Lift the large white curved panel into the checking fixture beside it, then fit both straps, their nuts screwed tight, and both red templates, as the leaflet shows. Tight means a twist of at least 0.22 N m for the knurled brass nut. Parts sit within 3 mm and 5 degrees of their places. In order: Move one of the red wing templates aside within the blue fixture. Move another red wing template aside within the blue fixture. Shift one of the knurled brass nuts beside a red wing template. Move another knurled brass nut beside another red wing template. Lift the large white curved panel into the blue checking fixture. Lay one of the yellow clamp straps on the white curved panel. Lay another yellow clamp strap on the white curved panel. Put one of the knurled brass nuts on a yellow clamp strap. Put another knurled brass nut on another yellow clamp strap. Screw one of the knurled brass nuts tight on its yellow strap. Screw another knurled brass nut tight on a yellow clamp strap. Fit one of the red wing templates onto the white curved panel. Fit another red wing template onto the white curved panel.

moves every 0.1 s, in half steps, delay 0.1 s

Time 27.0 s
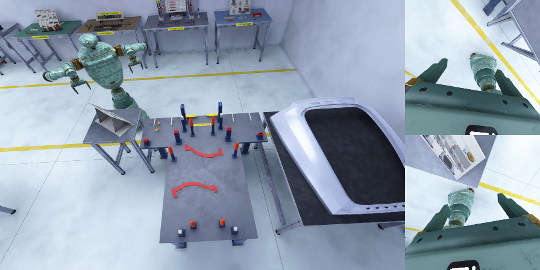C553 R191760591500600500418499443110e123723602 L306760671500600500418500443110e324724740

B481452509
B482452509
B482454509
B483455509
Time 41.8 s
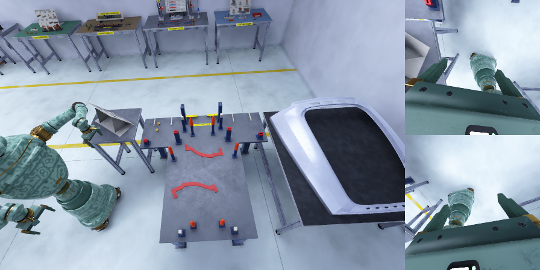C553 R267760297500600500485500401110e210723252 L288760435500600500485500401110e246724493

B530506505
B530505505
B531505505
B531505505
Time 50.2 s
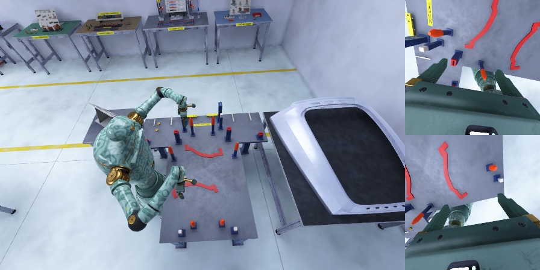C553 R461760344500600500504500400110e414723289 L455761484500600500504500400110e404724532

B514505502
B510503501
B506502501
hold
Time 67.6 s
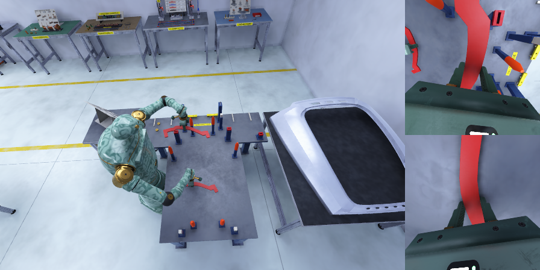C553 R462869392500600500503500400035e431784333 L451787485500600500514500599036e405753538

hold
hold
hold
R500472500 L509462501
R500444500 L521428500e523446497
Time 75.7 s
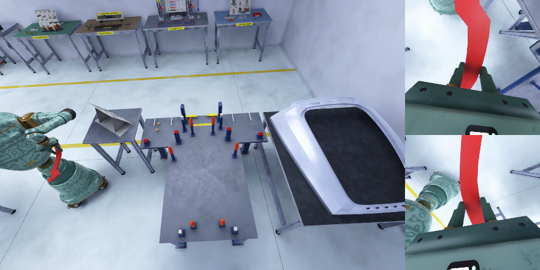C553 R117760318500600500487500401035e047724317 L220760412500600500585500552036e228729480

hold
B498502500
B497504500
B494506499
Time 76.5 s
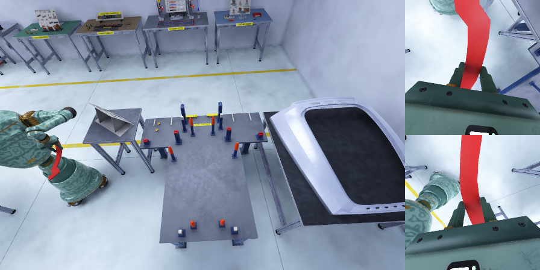C553 R115760323500600500486500401035e045724323 L219760417500600500586500551036e227729485

B483516498
B480517497
B478518497
B476520497
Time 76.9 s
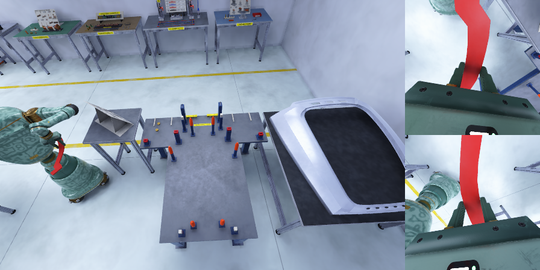C553 R114760333500600500486500401035e044724333 L219760426500600500586500551036e227729493

B475522497
B473524496
B471526496
B469527496
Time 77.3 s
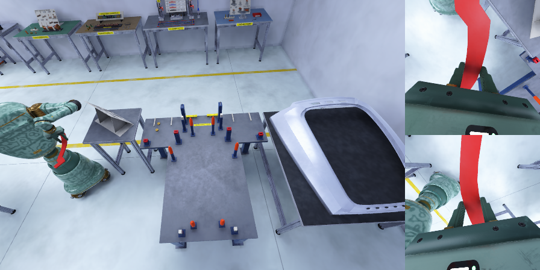C553 R113760348500600500485500401035e043724347 L218760440500600500587500550036e227729506

B468528496
B466530495
B464531495
B463532495
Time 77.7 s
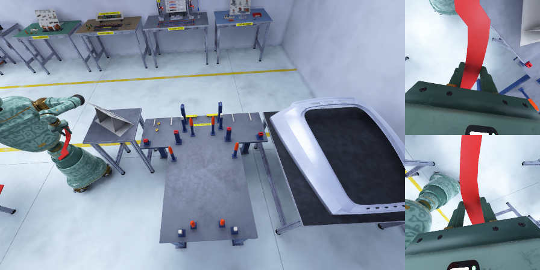C553 R111760366500600500483500401035e041724366 L218760456500600500587500549036e228729522

B462533495
B461534495
B459536495
B459536494
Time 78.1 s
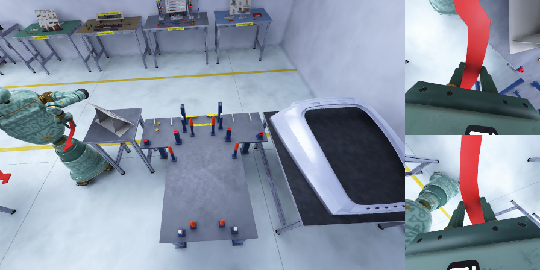C553 R110760387500600500482500402035e040724388 L218760476500600500588500547036e229729542

B458537494
B457538494
B456539494
B456538494
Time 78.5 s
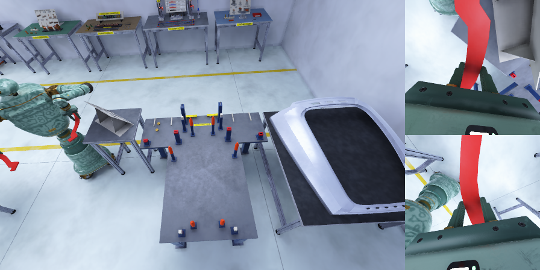C553 R108760411500600500480500402035e038724412 L218760498500600500589500546036e230729563

B455539494
B455539494
B455539494
B455539494
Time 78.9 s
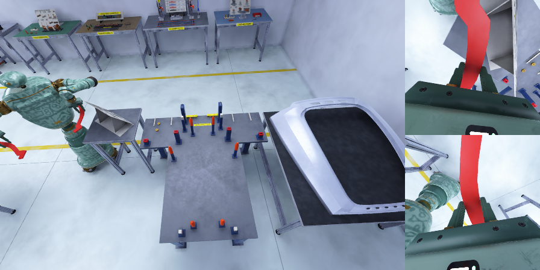C553 R107760436500600500478500402035e037724438 L218760521500600500590500544036e232729585

B455540494
B455539494
B455539494
B456539494
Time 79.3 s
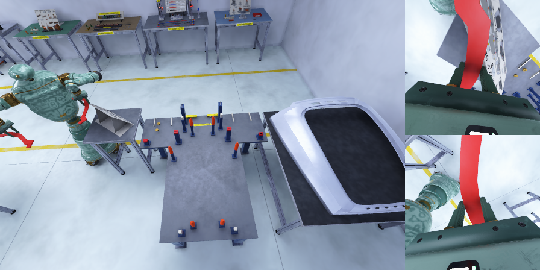C553 R107760461500600500477500403035e037724465 L219760544500600500590500543036e234729608

B457538494
B457538494
B458537495
B458536495
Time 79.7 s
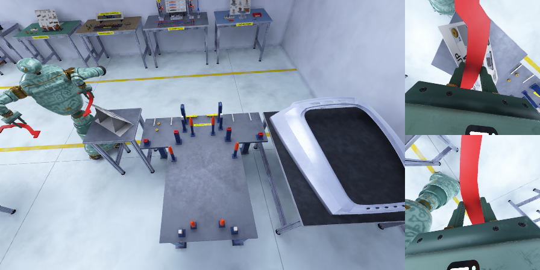C553 R107760485500600500475500403035e037724490 L221760566500600500591500541036e236729630

B459535495
B461535494
B462534494
B463532495
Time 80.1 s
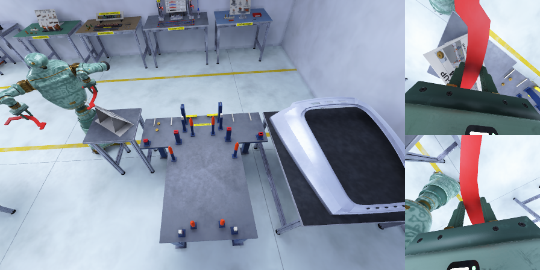C553 R107760507500600500473500404035e038724514 L222760587500600500592500540036e239729651

B464531496
B466530496
B468528495
B469527496
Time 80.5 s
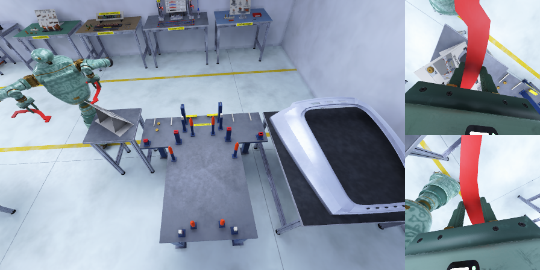C553 R108760527500600500472500404035e038724535 L224760605500600500592500539036e242729669

B470526496
B472524496
B475522496
B477520497
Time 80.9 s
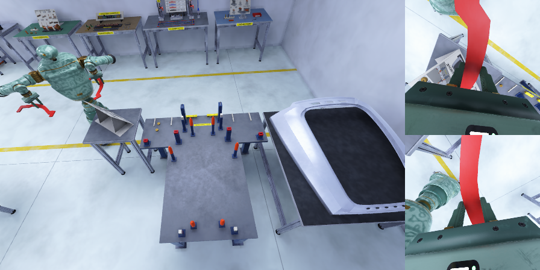C553 R109760543500600500471500404035e039724552 L226760620500600500593500537036e244729684

B478519497
B480517498
B482516498
B485514498
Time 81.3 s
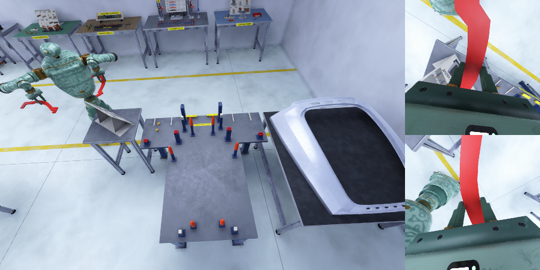C553 R109760555500600500470500405035e040724565 L227760630500600500593500537036e246729695

B487511498
B489509498
B491508499
B493506499
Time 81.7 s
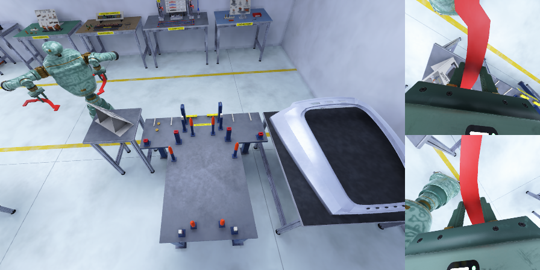C553 R110760561500600500470500405035e040724573 L228760636500600500593500536036e247729702

B496504500
hold
B500501499
B501504499
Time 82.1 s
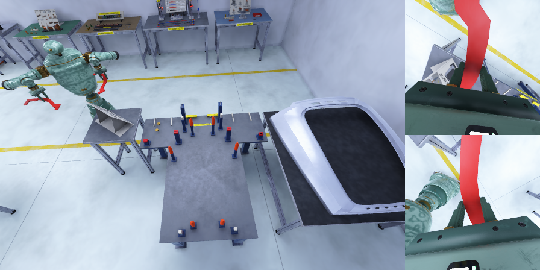C553 R110760563500600500470500405035e041724576 L228760638500600500593500536036e248729704

B502508498
B504511497
B505514497
B506518496
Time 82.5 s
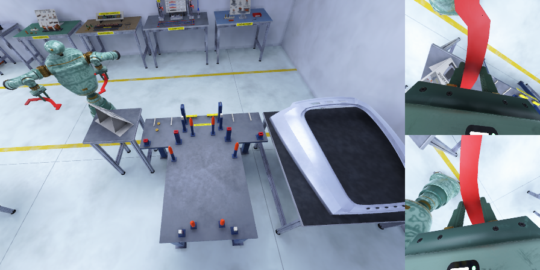C553 R113760565500600500469500405035e043724577 L231760639500600500594500535036e251729704

B508522495
B509526494
B510529494
B511532493
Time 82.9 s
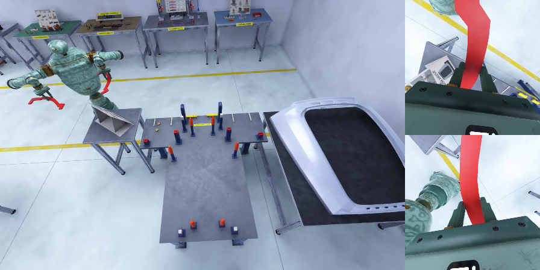C553 R121760567500600500468500405035e050724580 L240760639500600500594500534036e260729704

B512536492
B513539491
B514541491
B515544490
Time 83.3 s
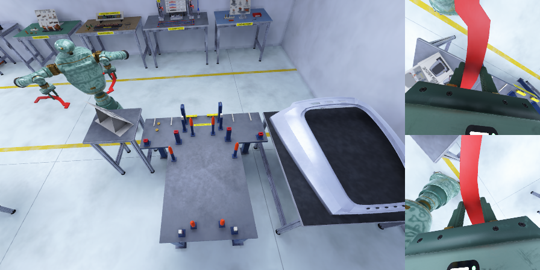C553 R134760570500600500465500406035e063724585 L255760640500600500595500532036e275729705

B516548489
B517550488
B519553488
B520556488
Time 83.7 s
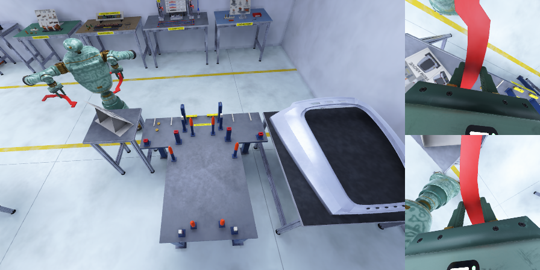C553 R150760574500600500462500407035e080724591 L274760640500600500596500529036e296729704

B520558487
B520559486
B521562486
B522565486
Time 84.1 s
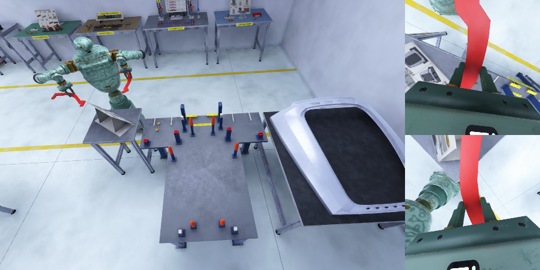C553 R171760579500600500459500409035e101724598 L297760639500600500597500525036e321729703

B523566485
B524567485
B524569485
B524570484
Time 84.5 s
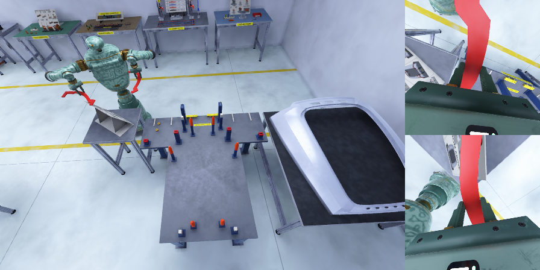C553 R196760582500600500455500411035e126724605 L324760637500600500598500521036e350729700

B525571483
B526573483
B526573484
B526574484
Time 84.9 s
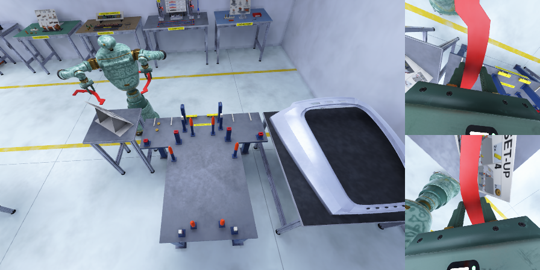C553 R221760585500600500451500413035e152724611 L352760634500600500599500516036e381729695

B525574484
B526575483
B526574483
B526575483
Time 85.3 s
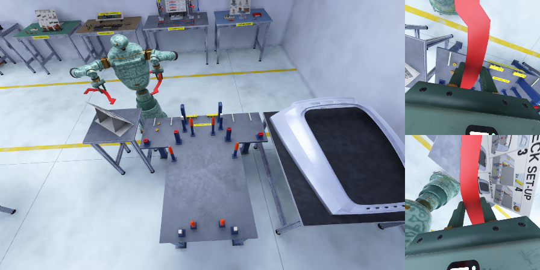C553 R248760587500600500446500416035e181724616 L382760630500600500599500511036e413729689

B526574483
B526574483
B526574483
B525572484
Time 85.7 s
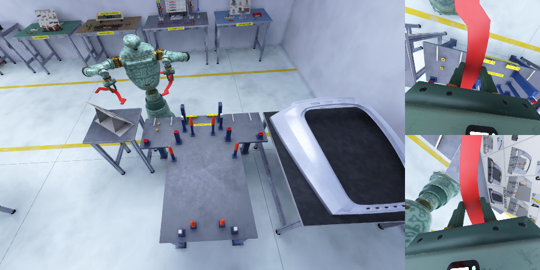C553 R275760588500600500442500418035e209724620 L411760623500600500600500506036e445729681

B525572484
B525570484
B524569484
B523568485
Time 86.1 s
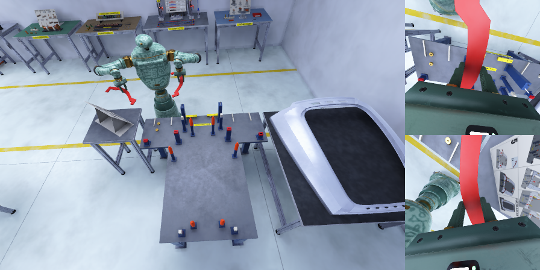C553 R301760587500600500438500421035e237724622 L438760616500600500600500501036e476729672

B523567485
B523565485
B522562486
B521560487
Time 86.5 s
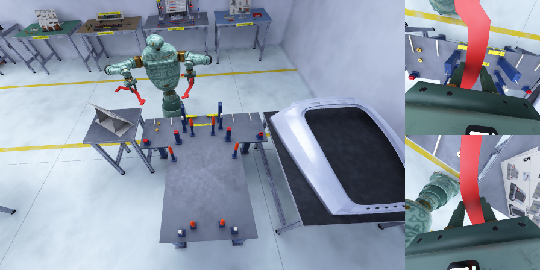C553 R326760585500600500435500424035e263724623 L463760608500600500600500497036e504729662

B520558487
B519556487
B519554488
B518551489
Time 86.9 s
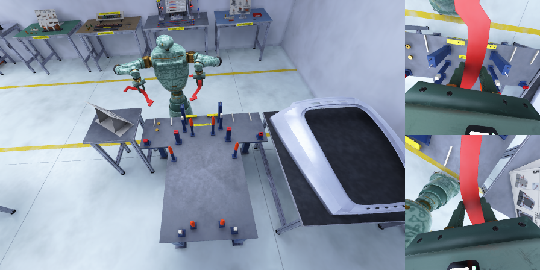C553 R346760582500600500432500426035e286724623 L485760600500600500600500493036e528729653

B517548489
B515546489
B514543490
B514540491
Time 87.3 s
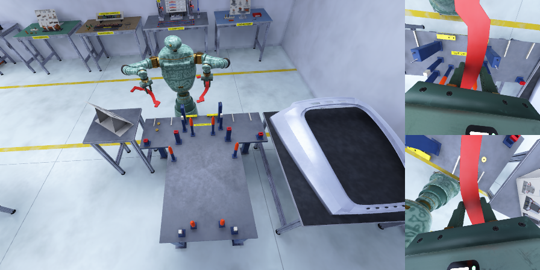C553 R363760580500600500430500429035e305724622 L502760593500600500600500490036e547729644

B513536492
B511533493
B510530494
B509527494
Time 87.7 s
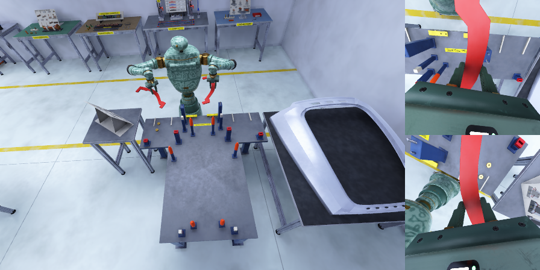C553 R376760577500600501428500430035e319724621 L516760587500600500599500488036e562729637

B508523494
B507519495
B505516497
B504513498
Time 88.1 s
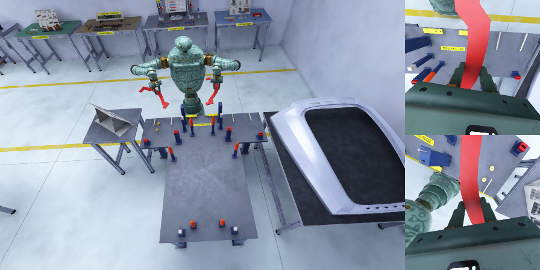C553 R384760575500600500427500431035e328724620 L523760583500600500599500486036e572729632

B503509498
B502505498
hold
hold
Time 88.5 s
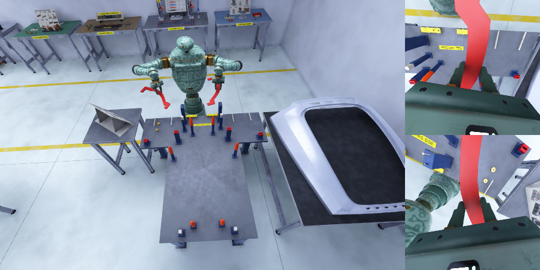C553 R387760575500600500427500432035e332724620 L526760582500600500599500486036e575729630

hold
hold
hold
hold
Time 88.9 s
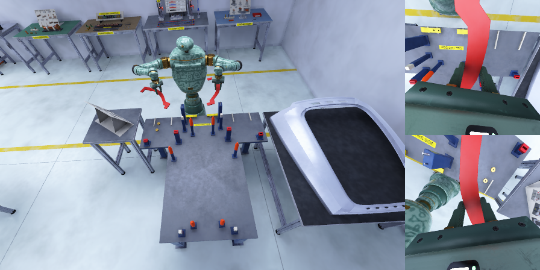C553 R387760575500600500427500432035e332724620 L526760582500600500599500486036e575729630

hold
R487540515497492501500 L525532517502486501500
R475582527497484501500 L553566533503472499500
R470604536497480501500 L566584542504466500500
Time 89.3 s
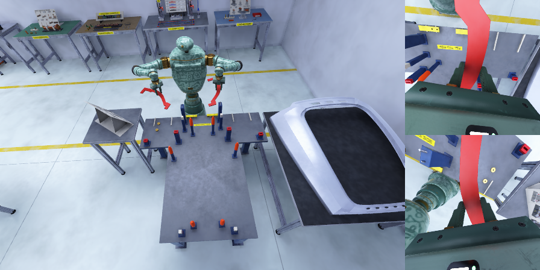C553 R385766577500600499430500429035e331726621 L529765584500600500600500493036e577731632

R468600535497480501500 L564582541504468500500
R468600532499482502500 L563584539506468501500
R466600531500482500500 L562582536504468500500
R467600529502482501500 L563582534503468499500
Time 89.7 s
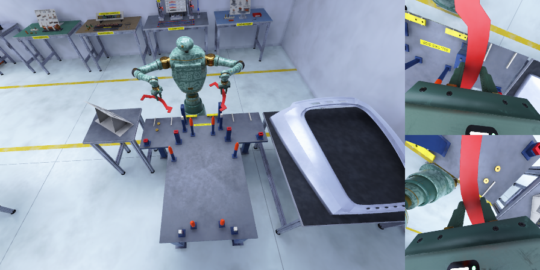C553 R379788583501600498441499419035e323739630 L543783592500600504599500517036e585739647

R466602531501482503500 L563582534504468498500
R465600528501484503500 L564582532502466497500
R463602527499484502500 L564584530503466495500
R466600527499482502500 L564584530501468494500
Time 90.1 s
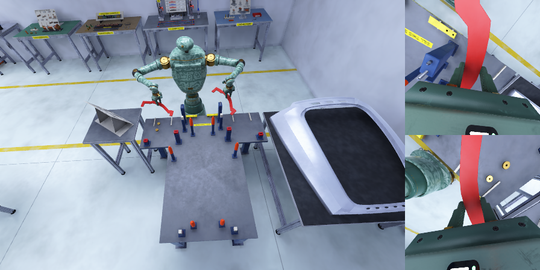C553 R372811589500600499452499412035e320746639 L557802598501600505591497541036e588742659

R470600529501480503500 L563584527501468494500
R479602529501476503500 L565584528501466494500
R488602530502468501500 L564584525500464496500
R501602531500460500500 L566582522500460496500
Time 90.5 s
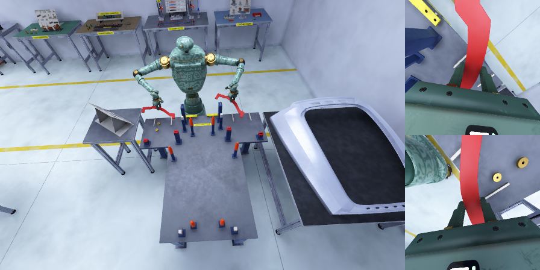C553 R366833594500600500468500405035e319751643 L570821604504600508578492562036e589743665

R508600530500456500500 L564578516498454496500
R509592524500466500500 L563576511494442499500
R507582516500480500500 L566574506488432500500
R505566507497490501500 L566572501487426502500
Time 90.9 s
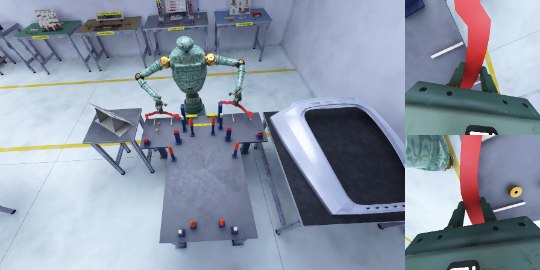C553 R368854600500600500495500400035e321760642 L584838607503600508549492587036e589746666

R501552503 L561570498487428502500
R500536500 L547570499490446501500
R500526500500500500525 L531566499493468500500
R500512500 L513558498496486500500
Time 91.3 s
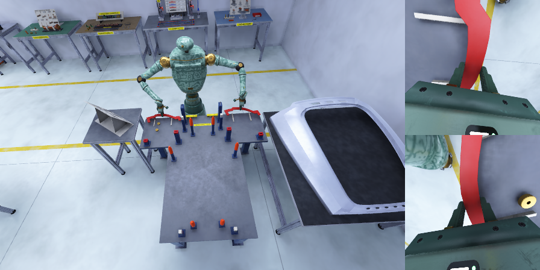C553 R369864600500600500498500400035e324766640 L595854607499600502506498600036e588752663

L504548498e490526478
R499500502 L498536496e490520481
L498524496498500499525e494514487
L498512499
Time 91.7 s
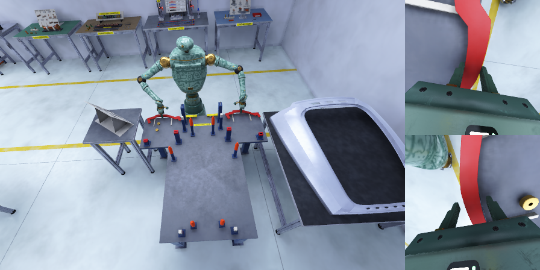C553 R368865600500600500498500400060e325767640 L597864607499600501502499600036e585758658

hold
hold
L497500501
hold
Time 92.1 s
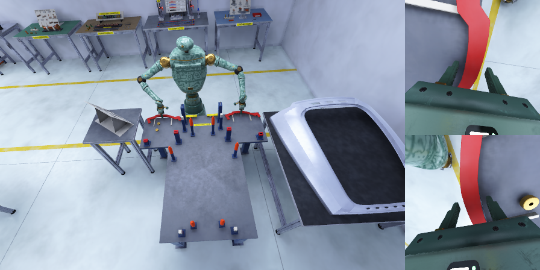C553 R368865600500600500498500400060e325767640 L597865607500600500502500600061e585759658

hold
L500500500
hold
R500492500 L500494500
R501460498501502498500 L500462500
R502426497501504498500 L498430499
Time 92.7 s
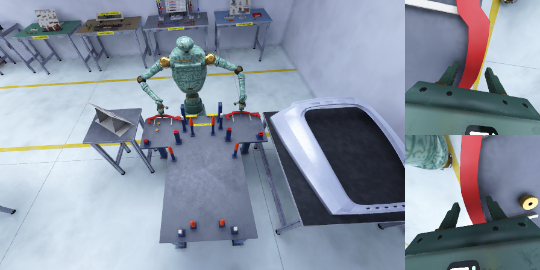C553 R368864600500600500498500400060e325767640 L596864607500600500503500600061e585759658

R508404493500514500500 L489414498
R515398486500530500500 L474412497
R523394476500548500500e492460491 L453416494503500499500
R529392470500562500500 L436418491503502499500
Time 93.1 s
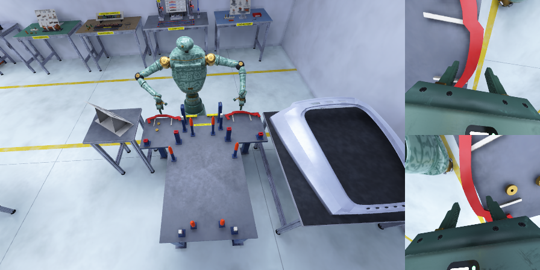C553 R370844598500600500483500401060e321759642 L593846606500600500503500600061e588750664

R530390469500568500500 L426418488503502499500
R531388467501570498505 L424418488503502499500
R532388468501570498500 L424420488
R533388466500570500500 L424422488504500500503
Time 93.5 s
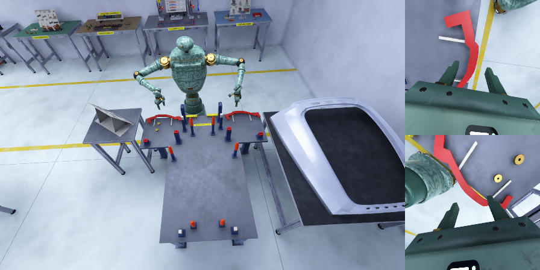C553 R376821591501600500439500421065e321752638 L578829604502600501504499600061e589744668

R531390467500570500500 L423422490
R531388467500570500500 L421422489503500502500
R531388467500570500500 L418424485503498502500
R531396470500564500500 L417428480
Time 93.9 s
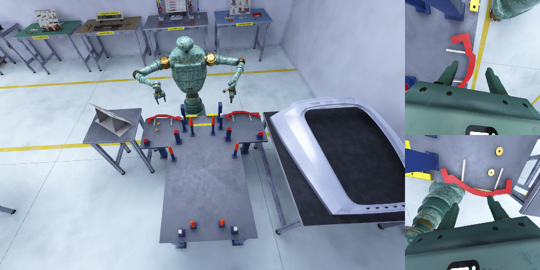C553 R383798585500600500408500460065e324745630 L562813601501600503504497600064e589743666

R521434480500540500500 L417432476
R507474492502516501500 L415434472499500502503e486500436
L411436467497500501500e480496426
L411440465497500501500e474492421
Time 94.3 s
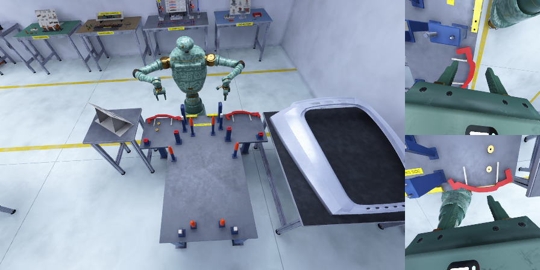C553 R386787581500600501401500484065e327738624 L544799596501600503503497600067e587744655

L412442464496498502500
L419446465496498502500
L447464479497500501500
L479486493
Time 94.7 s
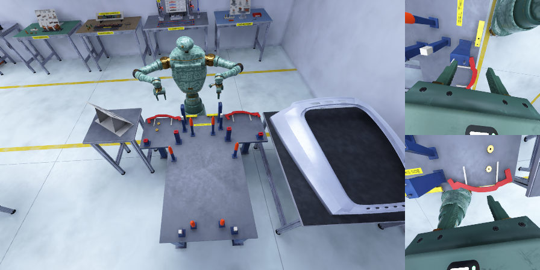C553 R386787581500600501401500484065e327738624 L527787589500600500502500600067e581741639

hold
hold
hold
hold
